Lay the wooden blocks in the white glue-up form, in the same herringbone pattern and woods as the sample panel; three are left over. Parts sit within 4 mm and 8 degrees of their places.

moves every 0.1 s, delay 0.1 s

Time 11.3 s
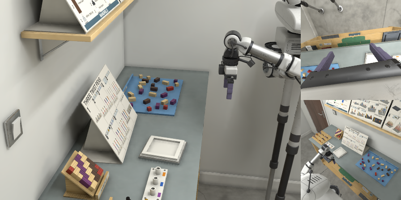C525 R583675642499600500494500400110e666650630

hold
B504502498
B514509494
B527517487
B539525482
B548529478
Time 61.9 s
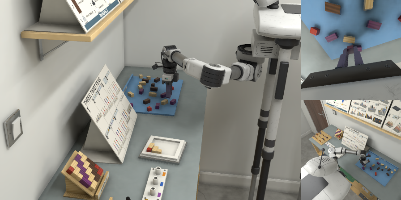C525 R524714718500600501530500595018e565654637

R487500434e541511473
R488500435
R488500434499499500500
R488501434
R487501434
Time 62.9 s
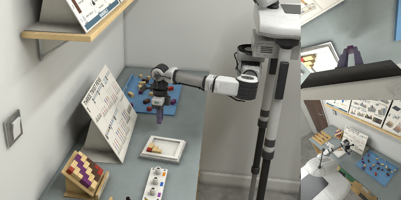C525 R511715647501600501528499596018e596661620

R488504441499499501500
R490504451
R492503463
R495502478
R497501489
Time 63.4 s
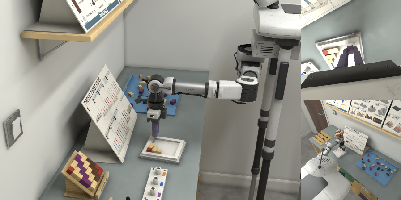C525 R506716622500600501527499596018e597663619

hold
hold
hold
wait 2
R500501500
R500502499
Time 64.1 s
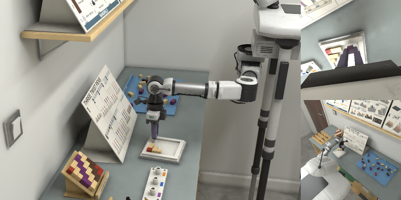C525 R506717620500600500527500596018e596663620

R500505499
R500506500
R500508501
R500509500
R499509500
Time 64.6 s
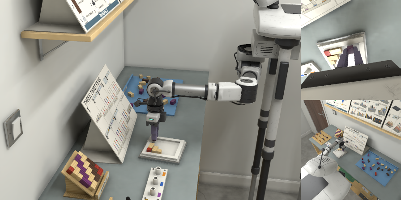C525 R506719620500600500527500596018e596664619

R499508500
R498506501
R498504501
R498502501
hold
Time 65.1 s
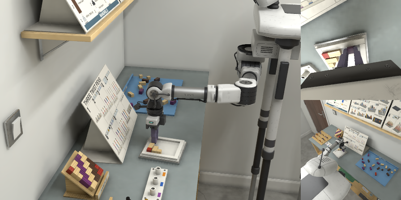C525 R505722620500600500527500596018e596666619

hold
hold
R499501501500500500510
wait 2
R499500500
hold
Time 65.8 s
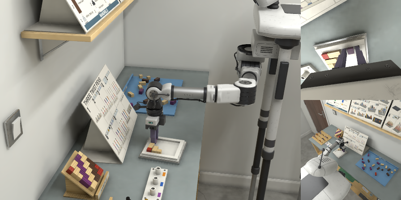C525 R505723620501600500527500596028e595666620

hold
hold
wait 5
R501492500
R501485501500501500503
R501483507500503501500
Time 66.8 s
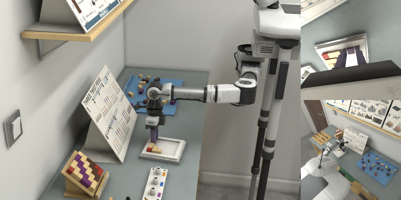C525 R505722620500600500527500596028e595665619

R500488516500508500500
R501494535500518500500e499502500
R502498555500527500500e495503501
R503500568501533500500
R504500571501535499500
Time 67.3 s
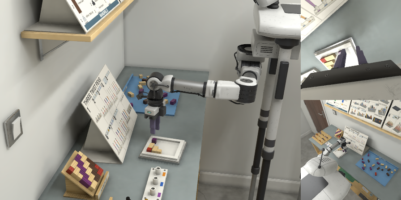C525 R506717634500600500548501588031e595664620

R503500573501536499500
R503500573500537500500
R503501574501537500500
R504501573501536500500
R503502570501535499500
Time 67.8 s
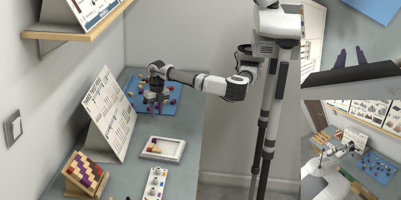C525 R508717670500600499591501541031e585663623

R503502566500533499500
R503502555500527500500
R502502541501520500500
R501501524501512500500
R500500513501506500500
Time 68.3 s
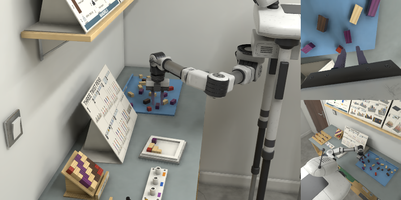C525 R509717701500600499600500490031e568663633

hold
R500500501500501500500
hold
hold
hold
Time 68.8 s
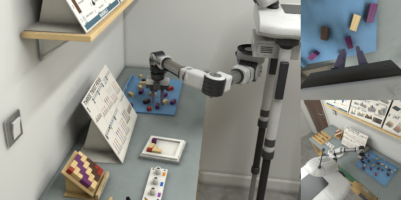C525 R509718704500600500599500484031e566663634

R500504500
R500509500
R500513500
R500513499
R500511499500499500500
R500507500
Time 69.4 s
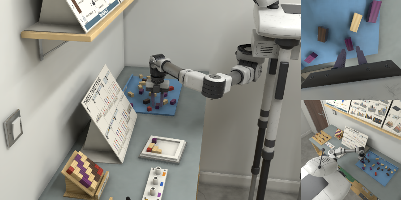C525 R509722704500600500599500484031e566666634

hold
hold
R500500500500500500469
hold
hold
hold
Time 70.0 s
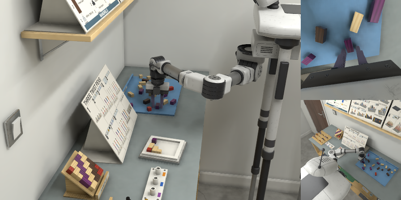C525 R509724704500600500599500485029e566666634

hold
hold
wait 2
R500488500
R500477499
R500474494500497500500e504491498
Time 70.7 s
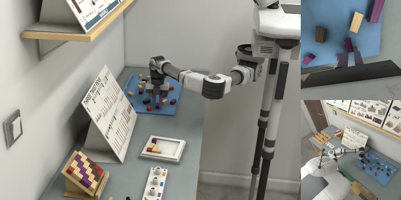C525 R509724704500600500599500485018e566666634

R500481485500493500500
R500490467500485500500
R501496450500477500500
R502499438500472500500
R501500434500470500500
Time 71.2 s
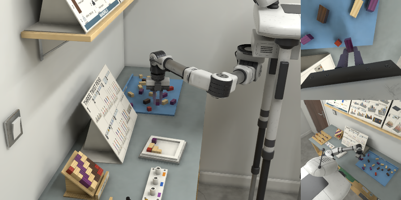C525 R509714692500600500600500505018e574663629

R501500433500470500500
R501500434499469500500
R501500433499469500500
R501500433499469500500
R501501433499470500500
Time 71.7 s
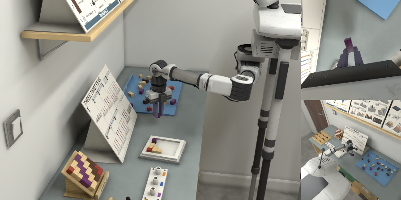C525 R510714661500600500586500551018e592662621

R501502434499470500500e518503495
R501503436499470500500e513506496
R501504440499472500500e507503498
R500503450499477500500
R500503462499483501500
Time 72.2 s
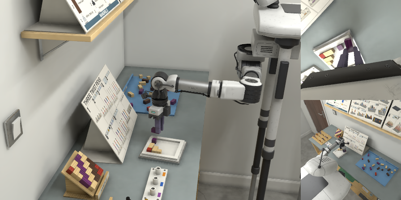C525 R511715625500600500543500590018e600663618

R500501477500490501500
R500501489500495500500
R500500496
hold
R500500500
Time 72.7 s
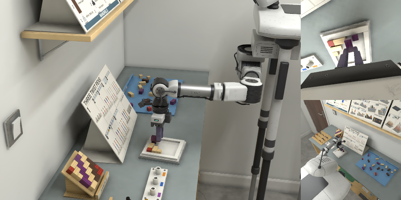C525 R511716613500600500527500596018e600663618

hold
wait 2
R499501501
R499502501
R499505501
R500507500
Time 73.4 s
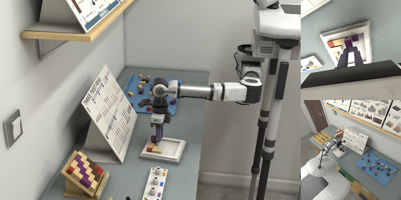C525 R510717613500600500527500596018e600664618

R500509500
R500509501
R500509501
R499508501
R499506500
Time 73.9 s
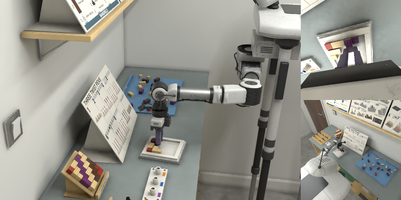C525 R510721614500600500527500596018e600666618

R499504500
R499503500
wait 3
R499500501500500500510
hold
hold
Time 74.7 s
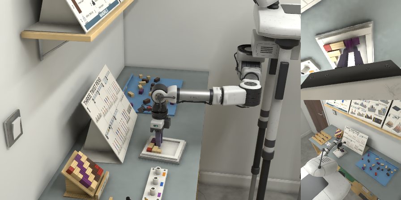C525 R510723614500600500527500596018e600667618

hold
R500500500
hold
hold
hold
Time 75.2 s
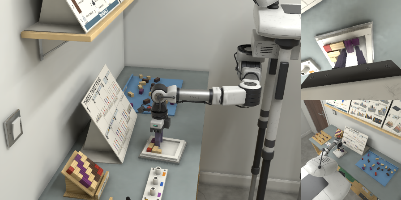C525 R510723614500600500527500596028e600667618

R500492500
R500485501500499500503
R501483506500497500500
R503487515500495500500
R507493534500488500500
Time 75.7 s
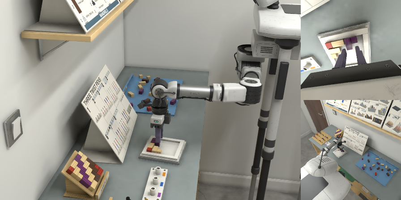C525 R510717616500600500524500597030e600664618

R511497553500481500500
R513500566500477500500
R514500570500475500500e501498500
R514501572500475500500e494495502
R514501572500475500500e489494503
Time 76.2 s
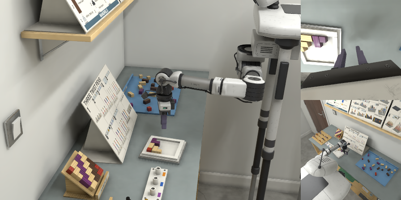C525 R515716641500600500494500600031e603661618

R514500572500475500500
R514500572501474500500
R514500572501474500500
R514500572500474499500
R514500571500475499500
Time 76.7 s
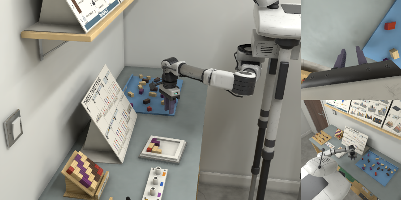C525 R523716681499600500447500585031e594657621

R514501571500475500500
R513501569500475501500e456489525
R512502565500477500500
R511502553501481500500
R508502540501485500500
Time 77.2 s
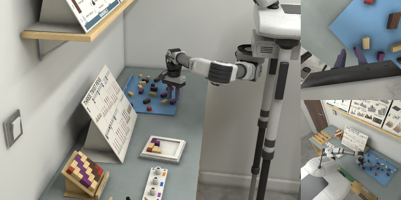C525 R530717715500600499417501556031e572649633

R505501524501491500500
R502500513500495500500
hold
hold
hold
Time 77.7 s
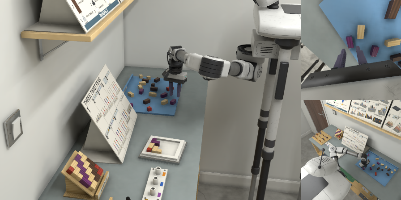C525 R532717725500600499411500545031e563647641

hold
hold
R500505500500501500500
R500509500500502500500
R499513500
R500514499
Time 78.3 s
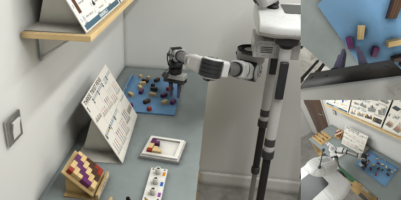C525 R532719725500600500411500546031e563648641

R500512499
R500507500
R500503501
hold
hold
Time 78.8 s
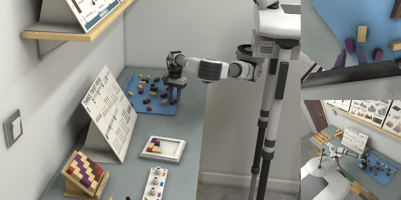C525 R532724725500600500412500547031e562650641

R500500499500500500469
hold
R500500500
hold
hold
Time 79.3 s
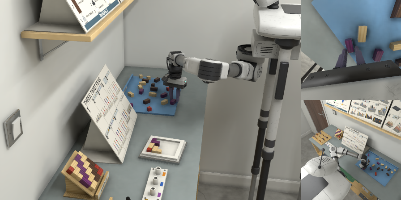C525 R532724724500600500412500547019e562650641

hold
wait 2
R500488500
R500477499500501500500
R499475494501502500500
R498481486501505500500
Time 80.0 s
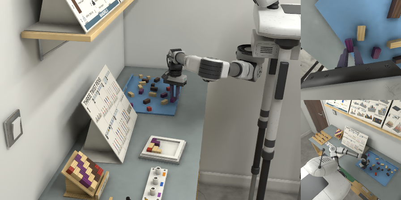C525 R532719724500600500412500547018e563647641

R495490468500511500500
R492496451500516499500e534512472
R491500439500520499500e542518468
R490500435500521500500e544518471
R490500434500522500500
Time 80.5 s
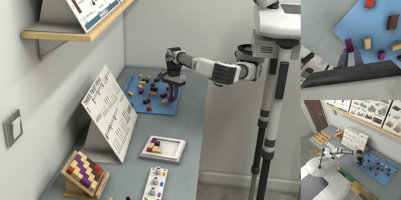C525 R529714706500600501424500565018e577651630

R490500434500522500500
R490501434500522500500
R490500434500522500500
R490500434499523500500
R490500434499523501500
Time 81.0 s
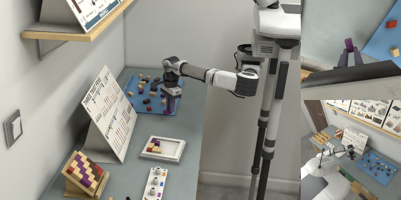C525 R524714672500600501454500589018e598658620

R489500434500522501500
R489500434500522500500
R489501434500522500500
R489502435499522500500
R490503436499522500500
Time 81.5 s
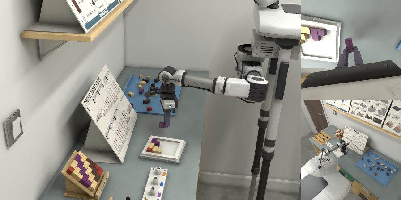C525 R518714638500600501491499600018e606662617

R491504440499521500500
R492504450500517501500
R493503463500513501500
R495501478499508501500
R497501489499504500500
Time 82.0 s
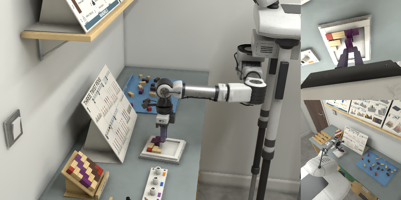C525 R514716610500600501523499597018e604664618

hold
hold
hold
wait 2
R499501500
R499502500
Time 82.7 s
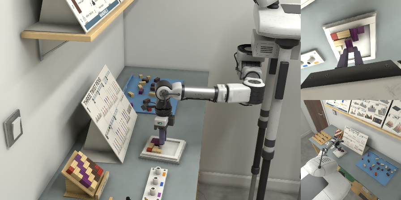C525 R514716607500600500526500596018e603664618

R499505500
R500507500
R500508501
R500508502
R499508502
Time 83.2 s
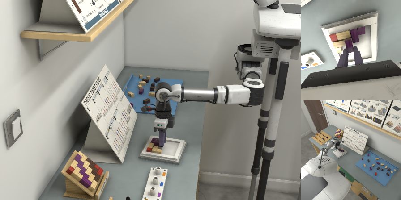C525 R513719608500600500526500596018e603665618

R499507501
R498506500
R499505500
hold
hold
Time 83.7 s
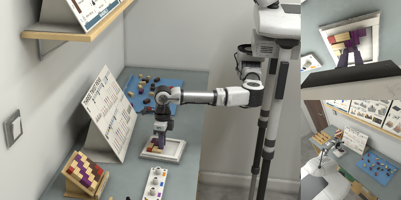C525 R513722608500600500526500597018e603667618

hold
R499501500500500500510
hold
hold
hold
hold
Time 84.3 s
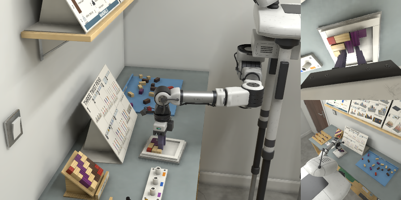C525 R513723608500600500526500596028e602667618

hold
R500492500
R500485501
R500483506500499500503e501494501
R501487515500497500500e502497500
R502493534500492500500
